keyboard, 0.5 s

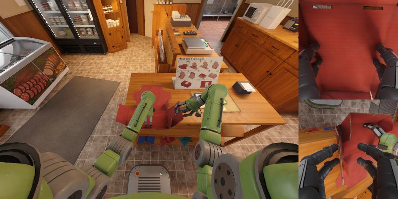R 205 585 350, -54 84 1, -84 -54 1, 40, tips 18 -28 146, 18 28 147, -18 27 147, -18 -28 147. L -7 721 383, 0 100 0, 2 0 100, 120, tips 18 68 147, 18 -68 147, -18 -68 147, -18 68 147. Base. Head 0 52. Camera 1597, 0 78 62, 100 0 0

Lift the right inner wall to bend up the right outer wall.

R> a72 r16 w17 l6 x1 L> x15
